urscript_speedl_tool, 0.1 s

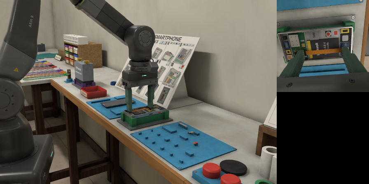R 6 284 853, 0 100 -1, -86 0 -52, 71. Camera 333, 0 27 96, 100 0 0

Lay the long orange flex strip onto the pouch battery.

speedl(in_tool([0.000, 0.000, 0.000, 0.00, 0.00, 0.00]), a=5)
rq_move(103)
